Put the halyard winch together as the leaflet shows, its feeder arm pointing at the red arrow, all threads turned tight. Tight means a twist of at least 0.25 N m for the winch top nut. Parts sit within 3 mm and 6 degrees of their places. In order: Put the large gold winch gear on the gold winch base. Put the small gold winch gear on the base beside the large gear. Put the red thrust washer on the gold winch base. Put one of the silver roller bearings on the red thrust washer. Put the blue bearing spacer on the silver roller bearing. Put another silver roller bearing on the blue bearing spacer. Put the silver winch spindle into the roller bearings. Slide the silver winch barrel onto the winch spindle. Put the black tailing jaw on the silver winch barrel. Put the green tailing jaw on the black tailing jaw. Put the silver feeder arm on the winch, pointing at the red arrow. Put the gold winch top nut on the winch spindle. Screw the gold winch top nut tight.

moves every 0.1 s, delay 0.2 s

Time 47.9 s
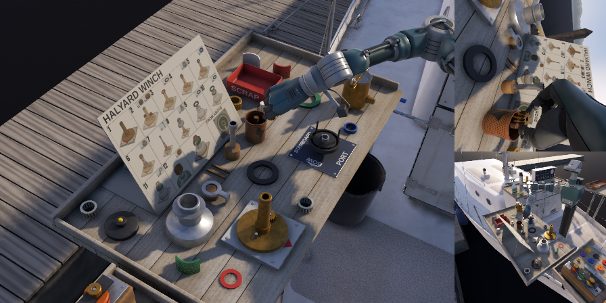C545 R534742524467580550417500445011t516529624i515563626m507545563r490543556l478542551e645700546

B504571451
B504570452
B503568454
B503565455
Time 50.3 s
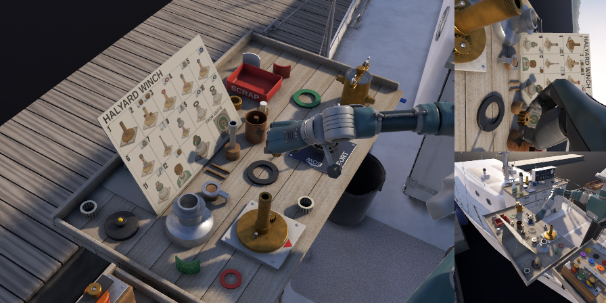C545 R533742489491580559401499485011t516529624i515563626m507545563r490543556l478542551e643700471

R465497461501506500500e454499503
R464497458501506500500e449497501
R466499457500506500500
R469503456500507500500
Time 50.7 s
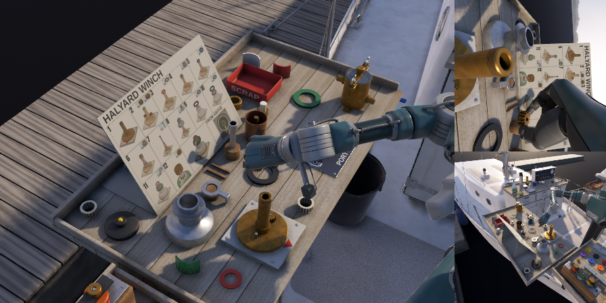C545 R518741474496580560400499494011t516529624i515563626m507545563r490543556l478542551e622700472

R473506455500507500500
R484510455500506500500
R497514456500506500500e468507489
R513519458500505500500e480509492
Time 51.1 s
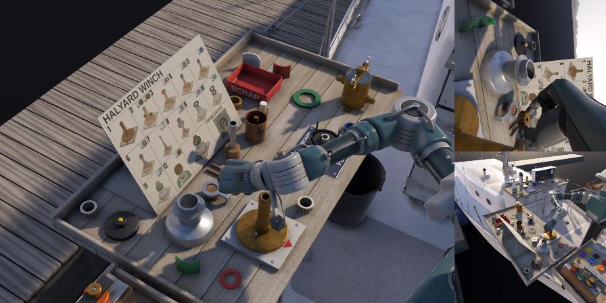C545 R506745453502580559400499505011t516529624i515563626m507545563r490543556l478542551e601703468

R524521462500503500500t500514496i502485495e492513496
R528521471500502500500e500514499
R525520482500502500500
R517516494
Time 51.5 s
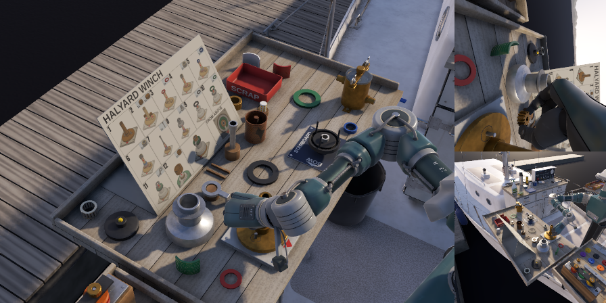C545 R515753439505580559400499509011t515529624i515563626m507545563r490543556l478542551e596707466

R509511503
R504505504
hold
hold
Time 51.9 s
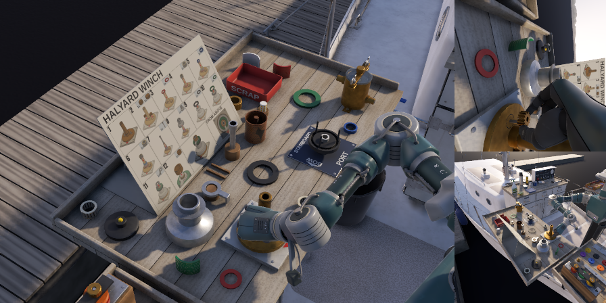C545 R520758439505580559401499510011t515528624i515563625m507545563r490543556l478542551e599710467

hold
R501500503
R502501507
R502502506500501500500
R501502501
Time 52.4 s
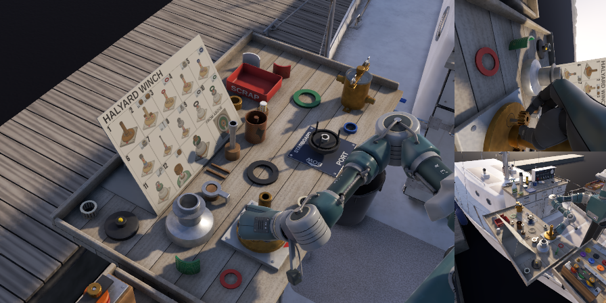C545 R520758440505580559401499510011t515528624i515563625m507545563r490543556l478542551e601710468

R500503498
R500503498
R500503498
R500503499
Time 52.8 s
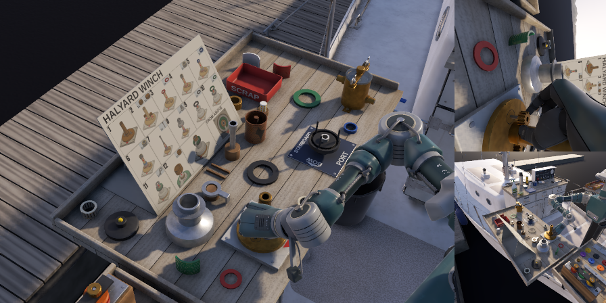C545 R520760441506581559401499511011t515528624i515563625m507545563r490543556l478542551e601711468

R500502499
hold
Rt502515496
hold
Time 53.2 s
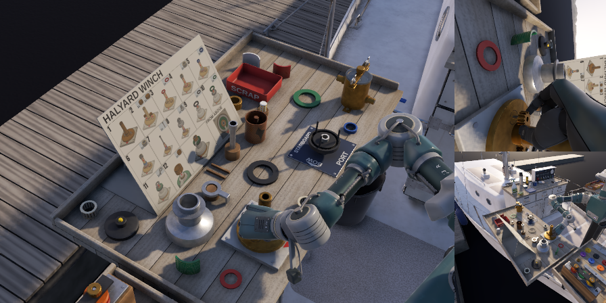C545 R520761442506581559401499511011t515528624i515563625m507545563r490543556l478542551e601712468

R500500498
R500502498
R500505498
R500507498
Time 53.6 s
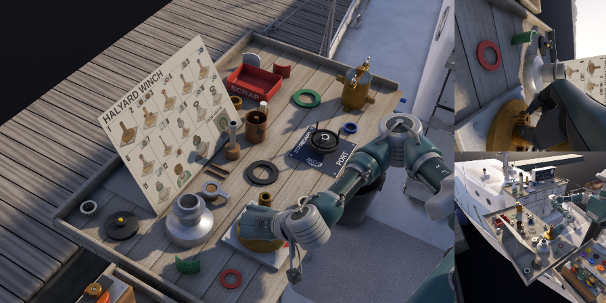C545 R520761442506581559401499511011t515528624i515563625m507545563r490543556l478542551e601712467

R500507498
R500505498
R500503498
hold
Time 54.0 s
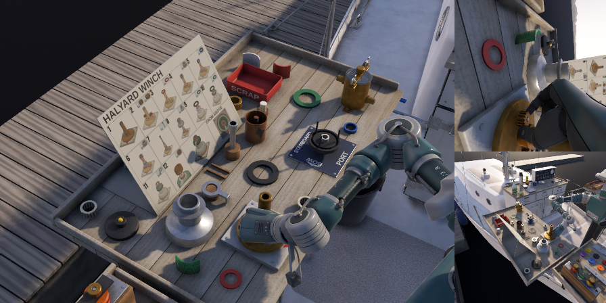C545 R520764442506581559401499511011t515529624i515563625m507545563r490543556l478542551e601714467

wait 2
R500500499t502513497i502488497
Rt501502500i500501501m500500502r500500501
Rt501487502i499520502m500500504r500499502l500500501
Rt500470501i499531500m500499508r500499503l500500503
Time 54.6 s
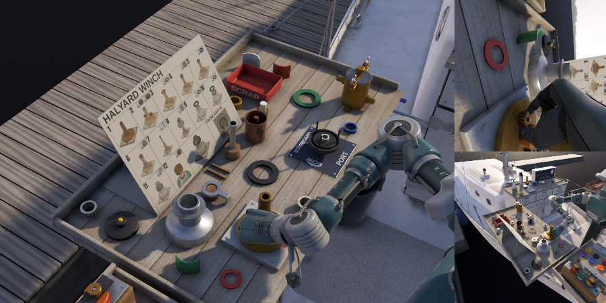C545 R520764442506581559401499511011t515528625i515564626m507545563r490543556l478542551e602714467

Rt500464499i499536497m499499508r500499505l500499504
Ri501524496m499500506r500499504l501498506
Rt500485497i501512497m500500504r500497504l501499503
Ri501504499r500498504
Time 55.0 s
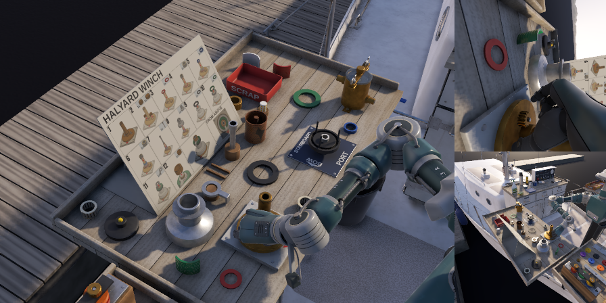C545 R520765442506581559401499511064t515494625i514602625m506544572r490541561l478540556e601714467

Rl500500502
hold
Rr500501501
R500498497499500501500t500509501i500495501r500501501l501499501
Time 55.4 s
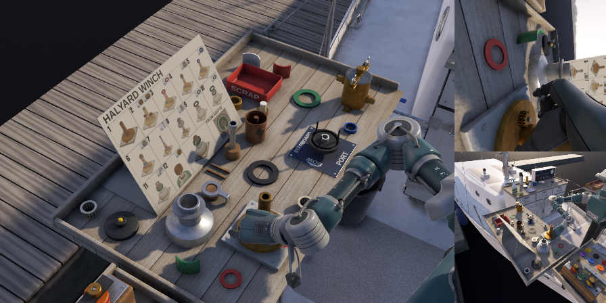C545 R520765442506581559401499511072t515488623i515606624m507544574r490539565l478540558e602714467

R499494496498500501500t500515502i500489502
R498492494495501500500t500515499i500489501
R496492492492502501500t500512494i500487496e500495501
R495494489489503502500t500511487i500488491
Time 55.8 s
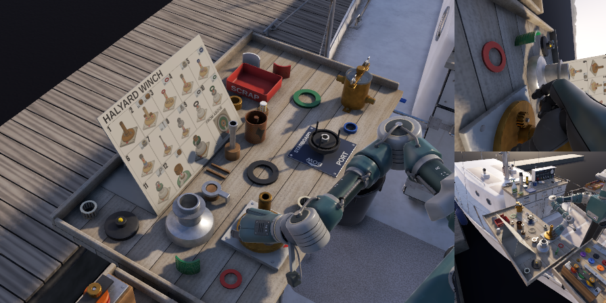C545 R520763440506583556401499512053t515501625i515595625m507544574r490540566l479539560e602714467

R494496488485503502500t500505492i500491489
R493498488483503502500t500502494
R493500489483504502500t500502495i500498496
R493502489483504503500t500506495i500498501m500500499l500500499
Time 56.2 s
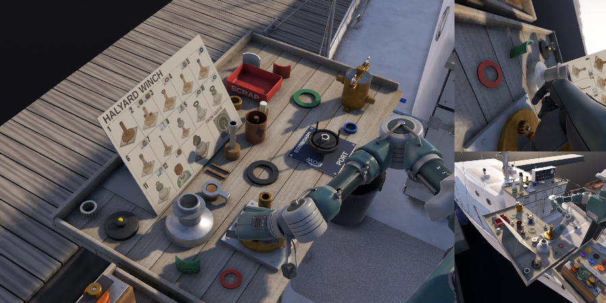C545 R517761435505593537401499516037t515511614i515582615m507544574r490540566l479539560e603714468

R493502489483504504500t500502497i500499497m499500500l500500501
R493502489483504504500t500502500i500498499l500500499
R493502489483504504500t500504500i501494498m500500498r500500497l500500498
R494503489483504504500t500498501i500501500m500500501r500500501l501500500
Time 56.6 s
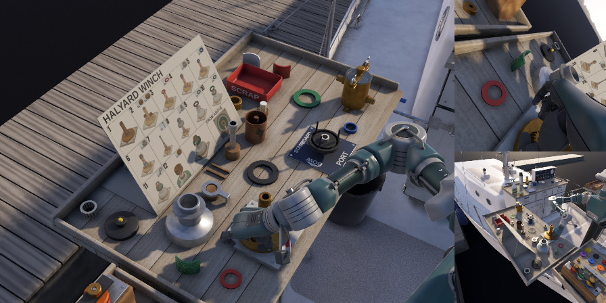C545 R514763430501599512403498523032t515515610i515580612m506544574r490540566l479539560e605719467

R494503489483503504500t500501500i500499499m501500500r500500501
R493503490483503504500t500497499i500503498m500500501l500500501e509510499
R493503490483504505500t500498499e510510499
R493504489483504505500i500502499
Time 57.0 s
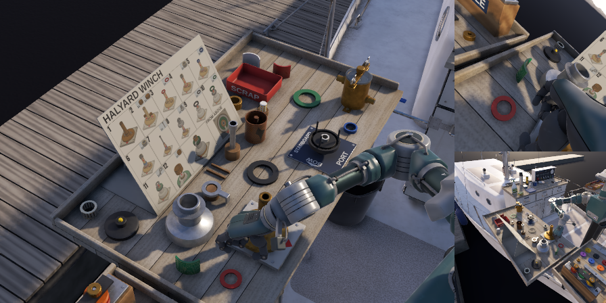C545 R511764425495599486404499528031t515515610i515579611m506544574r490540566l479539559e609724467

R493505489483504505500
R493506489484503506500
R494508489486503505500
R495509491489503504500
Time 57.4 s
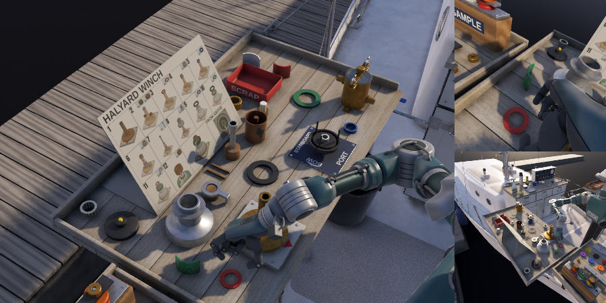C545 R507766420485591462406498533034t515513609i516580610m506544574r490540566l478539559e613731465

R497509493493502503500
R499507495496501502500
hold
hold
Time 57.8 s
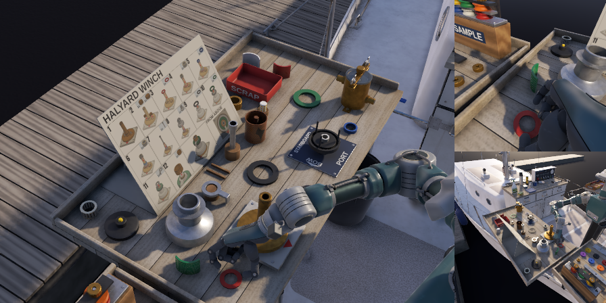C545 R505769417480585452407498536034t515513609i516580610m506544574r490540566l478539559e615736463

hold
hold
R499505497
R498510496500499500500
R499511496
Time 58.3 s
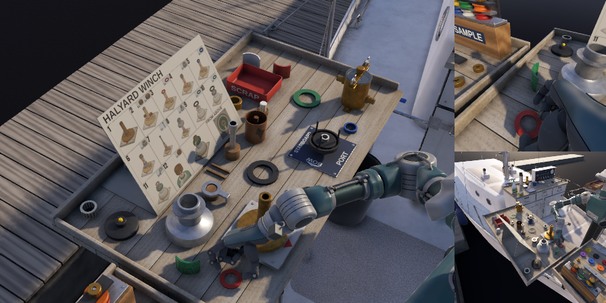C545 R505770417479585452407498537034t515513609i516580610m506544574r490540566l478539559e615737463

R500509497
R500506497
R500504498
hold
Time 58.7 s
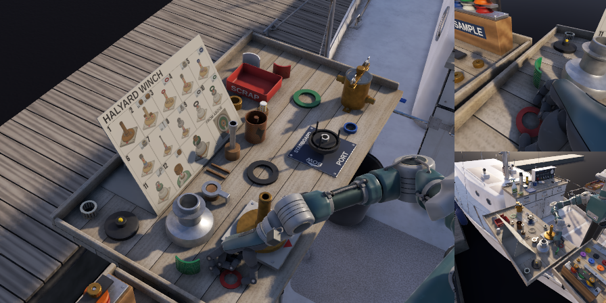C545 R505774416480585452407498536034t515513609i516580610m506544574r490540566l478539559e615739462

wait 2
R500502499t501505497i501495497
R500504498
Rt500505498
Rt499502500i499500500
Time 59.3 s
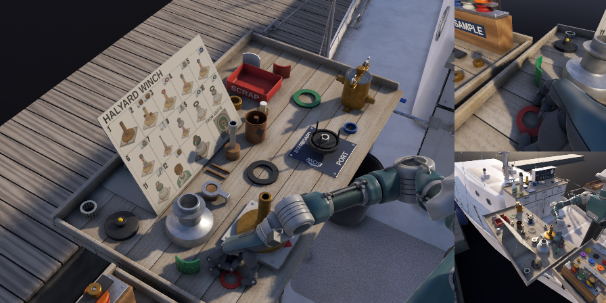C545 R505775416480585452407498536030t517516608i516578609m506544574r490540566l478539559e615739462

Rt499505499i500496499m500500499r500500499
R500500499m500500497r500500497l500500498
R500499499t500505499
R500497499m500500497r500500497l501500497
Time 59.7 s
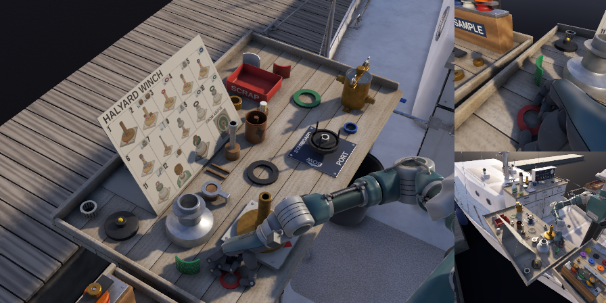C545 R505775416480585452407498536028t517518607i516577607m506544573r490540565l478539559e615739462

R500491499500501500500
R500485499t500506499i501494499m500500497r500501498l501501498
R501476501500503500500
R502467504500506500500t500507498i501493498m500500497r500501498l500501498e499486506
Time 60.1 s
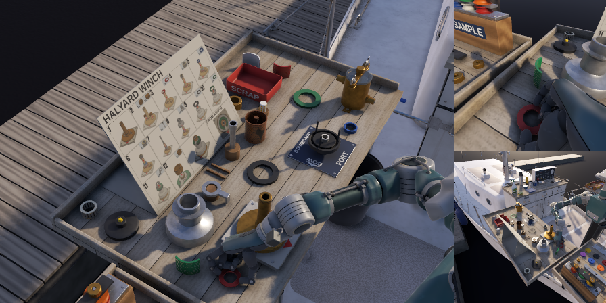C545 R505771416479585452407498537028t516518607i516577608m506544569r490540562l479540556e615738462

R502458508501509500500e498481508
R503454511500510500500t500508498i501491497m500500498r500501497l500501498e500479509
R505453516500511500500
R507455520500511500500t500509498i501490497m500501498r500501498l500501498
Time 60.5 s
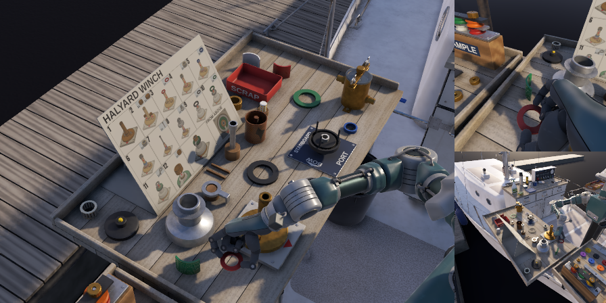C545 R506755419473585454412498548028t517518607i516578608m506544566r490541560l479541554e614731465

R510459524500512500500
R514465529500513500500t500510498i501489497m500501498r499501498
R521474533500513500500
R526484535500512499500
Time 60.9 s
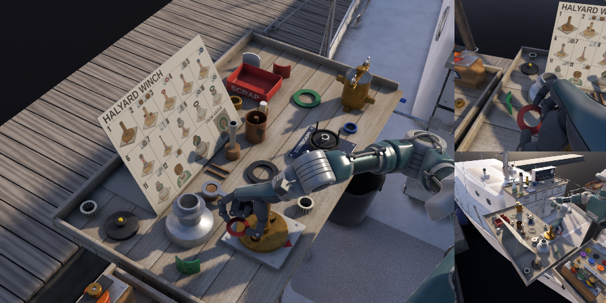C545 R510737431465585460422498563028t516518607i516578608m506545564r490542557l478542552e619722469

R527494532500511499500e534490503
R524502527501510500500
R517507517501507500500
R509509508500504500500
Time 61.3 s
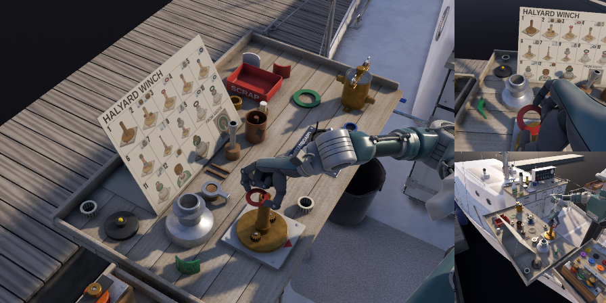C545 R522734445459585467434498575028t516518607i516577608m506545564r489543557l478542552e633718470

R503506502
hold
hold
R501503499497500503500
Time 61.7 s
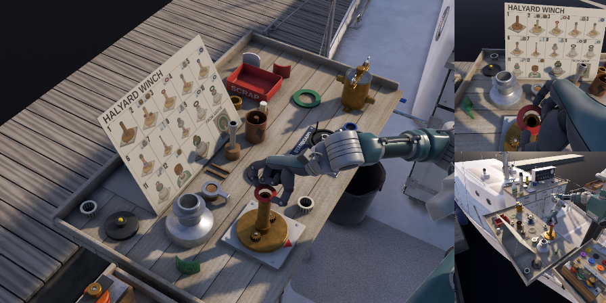C545 R524736448458585468437498578028t516518607i516577608m506545564r489543557l478542552e636719469

R502506500495500507500
R502506500496500505500
R501504499498500502500
R499502498
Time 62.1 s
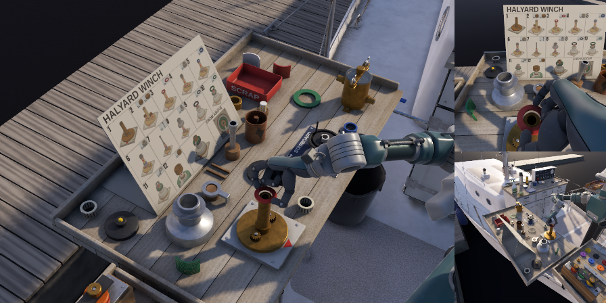C545 R525738448453580464437498578028t516518607i516577608m506545564r489543557l478542552e641721468

R498501497
hold
R499500497501500499500
R499501498502500498500
